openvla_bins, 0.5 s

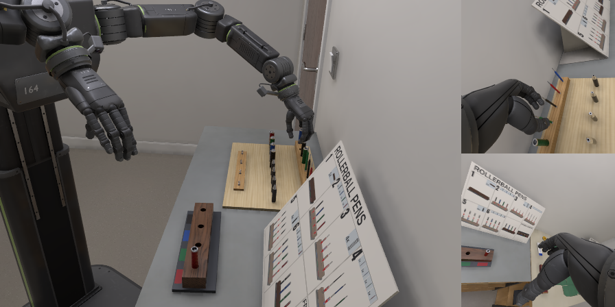R -193 -19 603, -2 89 46, 81 29 -51, 81, tips 13 -10 103, 18 89 104, 3 90 105, -11 90 102, -24 88 86. L 192 -48 1099, -3 89 46, -73 -34 60, 24, tips 12 -21 104, 20 -57 105, 5 -58 106, -9 -34 55, -18 -33 50. Base. Camera 616, 2 -89 -46

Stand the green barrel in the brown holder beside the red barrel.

128 128 128 128 128 128 255 128 128 128 128 128 128 128 128 128 128 128 128 128 128 128 154 134 175 127 130 128 77 128 128 128 128 128 128 128 128 128 128 128 128 128 128 128 128 128 128
